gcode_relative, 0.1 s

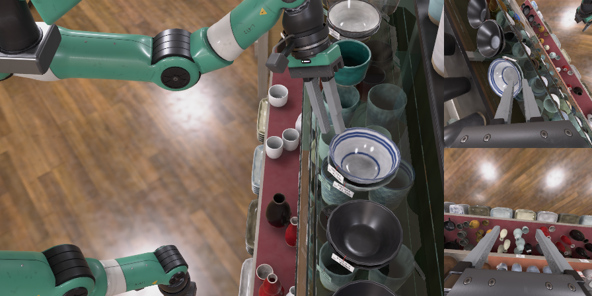R 274 25 982, 0 0 -100, 0 100 0, 80. L 565 185 1489, 33 -40 -86, -79 38 -48, 17. Base. Camera 490 -403 2184, -12 60 -79, 99 12 -6

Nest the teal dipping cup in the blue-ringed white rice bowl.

T2 G91 G1 X1.0 Y11.7 Z1.5 A-2.7 B0.8 C5.0 S24.5
